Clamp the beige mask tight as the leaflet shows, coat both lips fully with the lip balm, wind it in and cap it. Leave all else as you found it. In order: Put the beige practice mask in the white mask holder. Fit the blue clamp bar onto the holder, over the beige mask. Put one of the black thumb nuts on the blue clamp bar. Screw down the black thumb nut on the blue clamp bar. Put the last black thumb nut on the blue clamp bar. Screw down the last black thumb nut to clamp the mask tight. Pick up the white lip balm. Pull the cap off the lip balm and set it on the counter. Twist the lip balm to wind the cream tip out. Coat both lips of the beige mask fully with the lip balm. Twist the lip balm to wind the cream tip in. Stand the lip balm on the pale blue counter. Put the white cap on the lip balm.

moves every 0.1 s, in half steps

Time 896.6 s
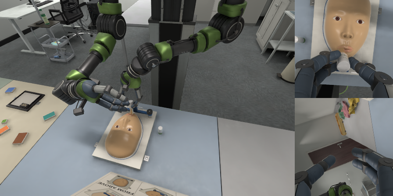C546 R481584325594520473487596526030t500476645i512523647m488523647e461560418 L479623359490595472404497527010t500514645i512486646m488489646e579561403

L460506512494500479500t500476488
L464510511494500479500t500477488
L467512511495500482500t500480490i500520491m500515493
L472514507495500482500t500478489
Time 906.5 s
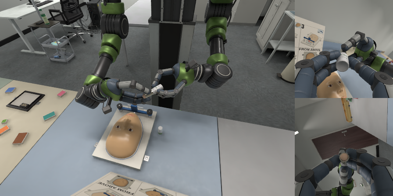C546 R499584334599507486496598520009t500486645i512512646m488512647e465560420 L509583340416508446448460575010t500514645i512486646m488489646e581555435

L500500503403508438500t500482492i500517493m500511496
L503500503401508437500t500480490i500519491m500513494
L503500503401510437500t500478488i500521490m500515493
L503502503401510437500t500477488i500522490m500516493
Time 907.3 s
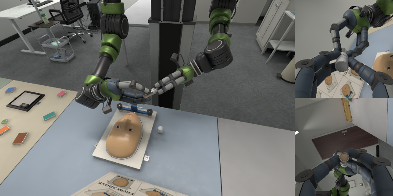C546 R499584334599507486496598520009t500486645i512512646m488512647e465560420 L509584339416508446476584548009t500513644i512486646m488489646e587551441

L503500503401508437500
L504500501401508437500
L503500500403508438500
L503498500407506442500
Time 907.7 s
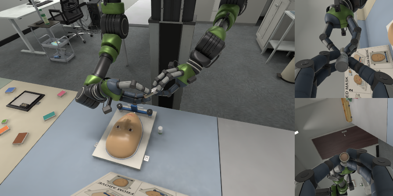C546 R499584334599507486496598520009t500487645i512513646m488512647e465560420 L509585339416508446508600502009t500513644i512486646m488489646e599548442

L502498501413506447500
L502498501419506450500
L502498501422506453500
L502498501423506451500
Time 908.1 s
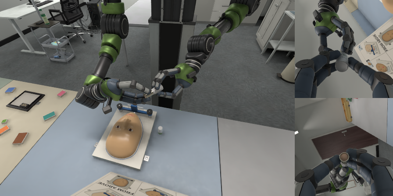C546 R499584334599507486496598520009t500487645i512513646m488513647e465560420 L510584339416507446535582456009t500513644i512486646m488489646e609547437

L502498501420506451500
L502498501417506449500
L502498501412506446500
L502496501406506444500
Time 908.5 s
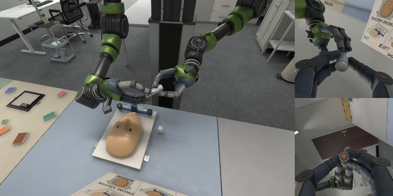C546 R499584334599507486496598520009t500487645i512513646m488513647e465560420 L510584339416508447553534422009t500513644i512486646m488489646e614547430

L502496501410506448500
L500496503421506454500t500479490i500521490
L500498503444504467500t500489496i500511496m500508497
L500498503466502481500t500501500i500500501m500499500
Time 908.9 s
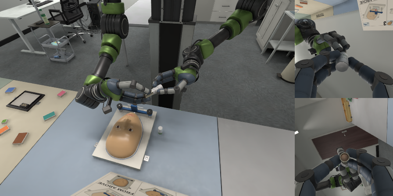C546 R499584334599507486496598520009t500487645i512512646m488514647e465560420 L510584339416507447552489416009t500514645i512485646m488489646e614548427

Rt500506498i500493497m500489496 Lt500501500i500498500m500498500
Lt500502500i500497500m500497500
Lt500503499i500497499m500495500
Lt500507500i500494500m500489501
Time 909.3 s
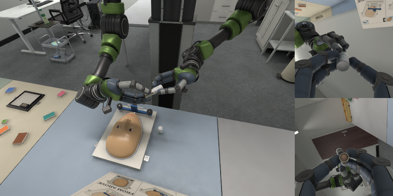C546 R499584334599507486496598520009t500487645i512512646m488513647e465560420 L510583339416506447552481416015t500517645i512482646m488487646e613549427

Lt500508500m500488501
Rt500506498i500495498m500493497 Lm500493500
Lt500503500m500497500
hold
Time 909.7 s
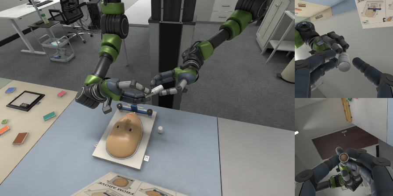C546 R499584334599507486496598520009t500486645i512512646m488512647e465560420 L510583339416506447552481416030t500525645i512477647m488477646e613549427

Rt500507497
hold
Ri500494498
hold
Rt500508498
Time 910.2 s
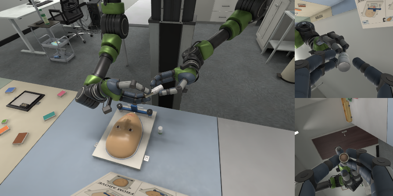C546 R499584334599507486496598520009t500486645i512512646m488512646e465560420 L510583339416506447552481416030t500525645i512477647m488477646e613549427

hold
R497500500499500502500 L505500504t500505500i500495500m500495500
R487506494498500506500 L520498510503498503500
R480514490494500513500 L539498516512494508500
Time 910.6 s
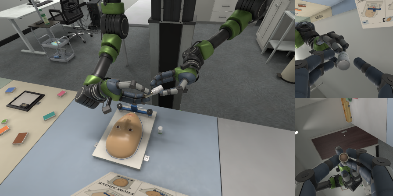C546 R499584334599508486495598519009t500486646i512512646m488512647e465560420 L510583339416506446552482416037t500528645i512474647m488474646e614548428

R489530498488502529500 L558502513530486521500
R508544509480504544500 L566506507549478535500
R527560524474504560500 L568516499565470547500
R538570533469504569500 L565522496576464553500
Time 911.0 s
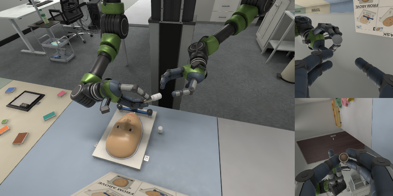C546 R499591334595527482475596510009t500486646i512512646m488512647e465560422 L520584340421506439561510421040t500529645i512472647m488472646e620544431

R544578538465504576500 L558530492581460556500
R549582541464502577500 L550534491581456556500
R554586542464500577500 L543536490580450554500
R555588543465498576500 L540538488578446550500
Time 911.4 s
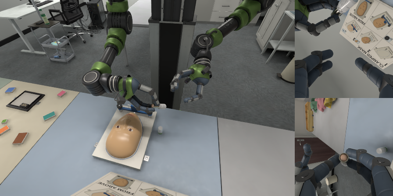C546 R505604339578556474441580495009t500486646i512512646m488512647e469561435 L529589338432511427565555448040t500529645i512472647m488472646e621542434

R552588543464498575500 L536540484575444545500
R551586542463496572500 L533542478571442541500
R547582541465494567500 L528538477567444535500
R544578538466492560500 L527536476561446530500
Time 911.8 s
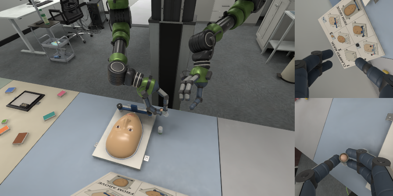C546 R514621346546578459411541479009t500486646i512512646m488512647e467560448 L537597334456532416553585504040t500529645i512472647m488472646e613545437

R539574537467490553500 L523530477554454526500
R536572535467488546500 L520526480545462521500
R532566531471488539500 L515520483535470518500
R527560527476488530500 L512514486528478514500
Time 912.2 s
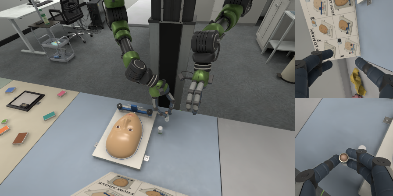C546 R520633352526580446406510469009t500486646i512512646m488512647e461559452 L541602331470550419536585539040t500529645i512472647m488472646e602549439

R520554520481490521500 L507508492517486507500
R514546515488494514500
R508538509493496508500
R503528505t500506497i500496498m500495498
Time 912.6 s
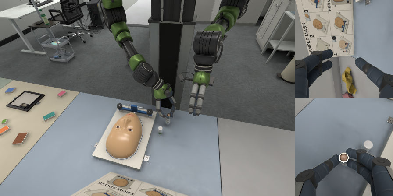C546 R523642354521577440407497464009t500486646i512512646m488512647e459559450 L542603330474555421530583547040t500529645i512472647m488472646e598550438

Rt500502499i500499499m500498499
R500506500t500499500i500501500m500501500
Rt500497500i500502500m500502500
Rt500496500i500503500m500503500
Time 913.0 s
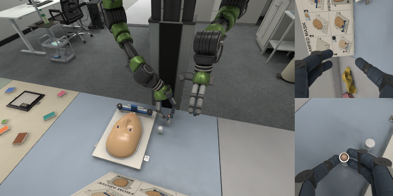C546 R523643354521577439407497464012t500485646i512514646m488514647e460559449 L542603330474555421530583547040t500529645i512472647m488472646e598550438

R500502500t500495500i500504500m500505500
Rt500491500i500509500m500509500
Rt500493500
hold
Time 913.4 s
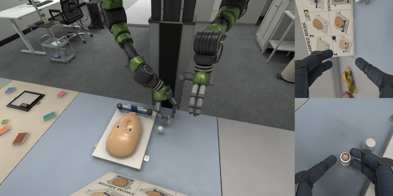C546 R523644354521577440407497464027t500477646i512521646m488521647e460559449 L542603330474555421530583547040t500529645i512472647m488472646e598551438

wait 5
L500500500
hold
hold
R500484503i500501500m500501500 L503504497506494505500
R496468505 L507508492515486510500
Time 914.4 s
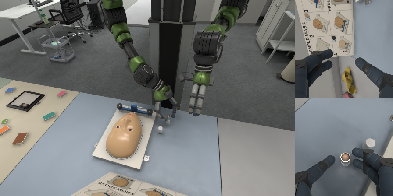C546 R523643354521577440407497464031t500475646i512523646m488523647e460559449 L542603330474555421530583548040t500529645i512472647m488472646e598551438

R483450501 L513514488527476518500
R466446494500502500500 L516518485537470522500
R444458482502504501500 L519524482541466526500
R432478475502504504500 L520524480544466528500
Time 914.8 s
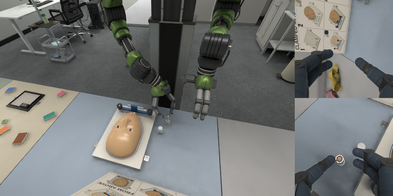C546 R520636354521577440407497464032t500475646i512524646m488524647e459558454 L544606328478564427515577563040t500529645i512472647m488472646e589554435

R439508473502500507500 L520524480540468527500
R457528476501496508500 L519520485536470526500
R479536479 L516516488527476521500
R493534483500498506500 L512512492521482516500
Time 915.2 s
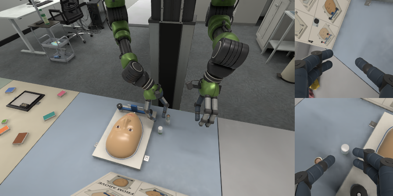C546 R510638349518578440407494464032t500475646i512524646m488524647e463559452 L547611325479577440488559580040t500529645i512472647m488472646e581557429

R501520487 L510506495513488509500
hold
R501502498
hold
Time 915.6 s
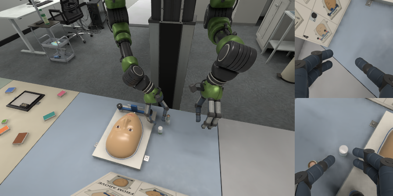C546 R510641347517579441407493463032t500475646i512524646m488524647e464559450 L549612324479580443482554582040t500529645i512472647m488472646e579558427

hold
hold
R502500494513500503500
R505500486529500507500
R508500475543500511500
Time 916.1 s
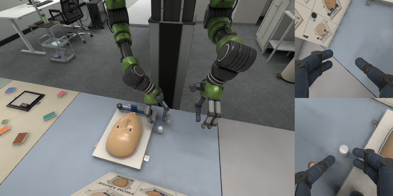C546 R510641347517581443407493463032t500475646i512524646m488524647e464560447 L549612324479579443482554582040t500529645i512472647m488472646e579558427

R508504473552500514500
R508508473556500518500
R508512475558500516500
R507516480555500516500
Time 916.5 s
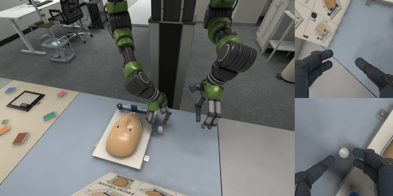C546 R512642343509594468408496462032t500475646i512524646m488524647e469561430 L549612324479580443482554582040t500529645i512472647m488472646e579558427

R506518484549500514500
R505522488540500512500
R504524493527500508500
R501524498516500506500
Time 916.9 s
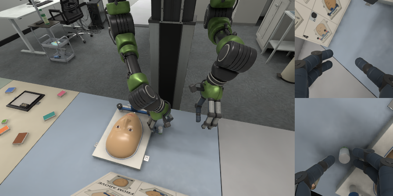C546 R513647341501600497408500461032t500475646i512524646m488524647e474559413 L549612324479580443482554582040t500529645i512472647m488472646e579558427

R500522500t500504500i500497500m500496500
R499514502t500505500i500496500m500495500
Rt500505500m500495500
Rt500505500i500496500m500495500
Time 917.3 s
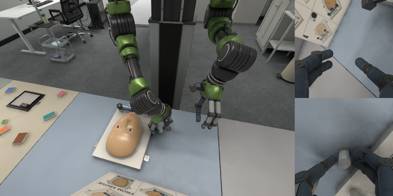C546 R512650341499600500408499461024t500479646i512521646m488520647e475558410 L549612324479580443482554582040t500529645i512472647m488472646e579557427

Rt500505500i500496500m500495500
Rt500505500i500496500m500495500
Rt500505500i500496500m500495500
Rt500505500i500496500m500495500
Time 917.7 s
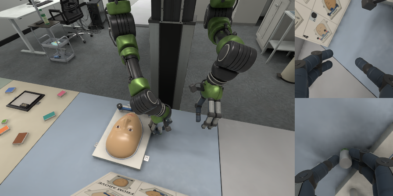C546 R512650341500600500408499461016t500484646i512517646m488516647e475558410 L549612324479580443482554582040t500529645i512472647m488472646e579558427

Rt500500499i500496501m500500499
Rt500504498i500498499m500496498
Rt500512495i500493497m500491496
Rt500518492i500489495m500486495
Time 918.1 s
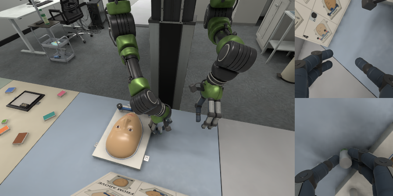C546 R512650341500600500408499461013t500486645i512515646m488515646e475558410 L549612324479580443482554582040t500529645i512472647m488472646e579558427

Rt500514494i500491496m500489496
Rt500512495m500489496
Ri500490496
hold
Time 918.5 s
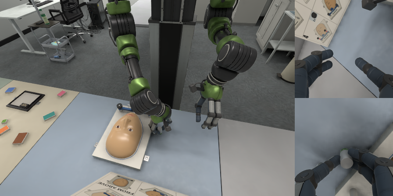C546 R512650341500600500408499461011t500487645i512516646m488514646e475558410 L549612324479580443482554582040t500529645i512472647m488472646e579558427

hold
R500480503
R502460504498500499500
R505434510493502496500
R511420518485504492500
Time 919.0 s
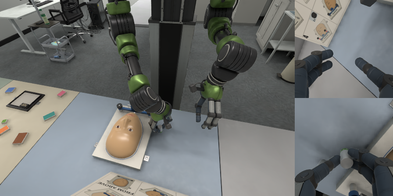C546 R513645341500600499408500461011t500487645i512516646m488514646e474559413 L549612324479580443482554582040t500529645i512472647m488472646e579558427

R519420536477504493500
R527428551471504493500t500513495i500488496m500487496
R531446562468502493500t500515494i500487495m500486495
R532460563470500495500t500517492i500485494m500484494
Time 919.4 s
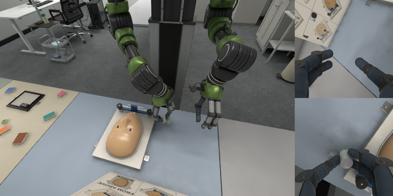C546 R517632347504599484407498463011t500487645i512515646m488514647e469561429 L549612324479579443482554582040t500529645i512472647m488472646e579557427

R531474559474498496500i500486494m500485494
R526484549479498497500
R518496537484498497500
R511506523490498499500t500511496i500490497m500489496
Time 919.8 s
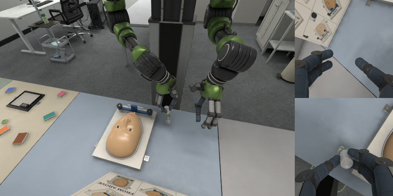C546 R521629356506596471407495463010t500487645i512515646m488514647e464561441 L549612324479579443482554582040t500529645i512472647m488472646e579558427

R507508514i500490496
hold
R500502503498500499500
hold
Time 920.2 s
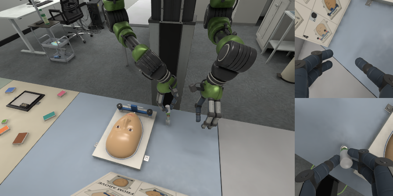C546 R522630357506595469407494463011t500487645i512515646m488514647e463560443 L549612324479580443482554582040t500529645i512472647m488472646e579558427

hold
hold
R500502503
R500508503503500500500
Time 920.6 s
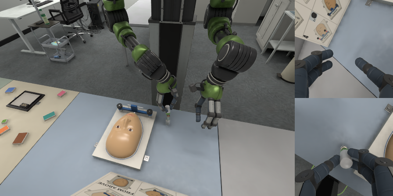C546 R522630357507595469407494463011t500487645i512515646m488514647e463560443 L549612324479580443482554582040t500529645i512472647m488472646e579558427

R500510503504500498500
R500512500
R500510500
R501508498
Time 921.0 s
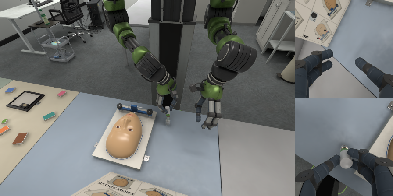C546 R522632357507595471407496463011t500487645i512515646m488514647e463560442 L549612324479580443482554582040t500529645i512472647m488472646e579558427

R501506498
R503504497
R502502494502500501500
R505500491507500504500
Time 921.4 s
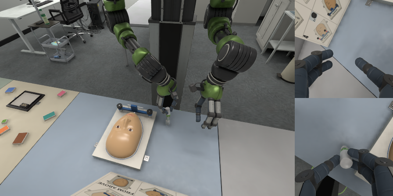C546 R522633356507596471407496463011t500487645i512515646m488514647e464561441 L549612324479580443482554582040t500529645i512472647m488472646e579558427

R505500488515500508500
R505500488523500510500
R505502488529500512500
R505504488533500513500
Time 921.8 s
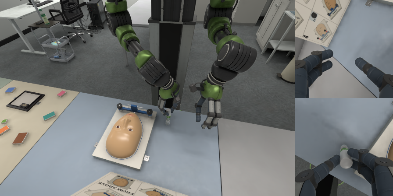C546 R523634354502599484408495462011t500487645i512515646m488514647e468561434 L549612324479580443482554582040t500529645i512472647m488472646e579558427

R505506491532500512500
R502508494526500510500
R501508498517500507500
R500510500
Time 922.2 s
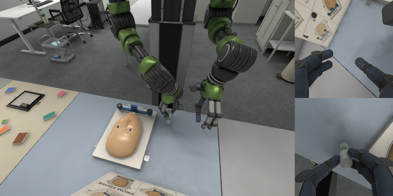C546 R523635353496600498408495461011t500487645i512515646m488514647e472561424 L549612324479580443482554582040t500529645i512472647m488472646e579558427

R499512502
R500514503502500501500
R499514502
R500514500
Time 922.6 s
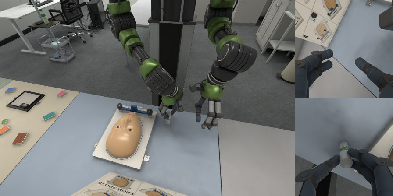C546 R523638353495600499408495461011t500487645i512515646m488514647e473560422 L549612324479580443482554582040t500529645i512472647m488472646e579558427

R499514502
R502514501
R500514503
R500512503
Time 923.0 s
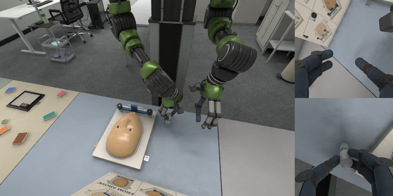C546 R523640353495600499408495461011t500487645i512515646m488514647e474560422 L549612324479580443482554582040t500529645i512472647m488472646e579558427

R500512503
R499510502
R499510502
hold
R500498503t500513494i500489496m500488495
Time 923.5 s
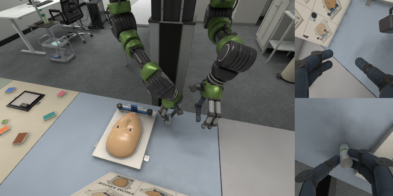C546 R523642353495600499408495461011t500487645i512515646m488514646e474560421 L549612324479579443482554582040t500529645i512472647m488472646e579557427

Rt500514494i500488496m500487495
hold
R499500502i500488495
hold
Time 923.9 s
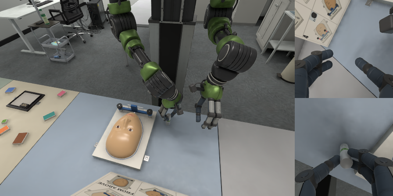C546 R524641353495600499408495461011t500487645i512515646m488514646e474560421 L549612324479580443482554582040t500529645i512472647m488472646e579558427

hold
Rt500515493i500487494m500486494
R499504504t500520490i500483493m500482492
R499508504t500521489i500482492
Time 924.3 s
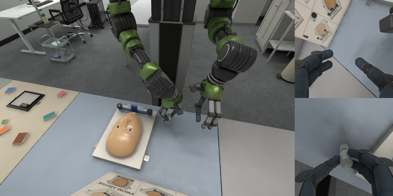C546 R523641353495600499408495461010t500487645i512515646m488513646e474560421 L549612324479580443482554582040t500529645i512472647m488472646e579558427

R499512504m500481492
R499516504t500523488i500479491m500479490
R498520506t500526486i500477489m500476488
R498522506t500529484i500475488m500474487
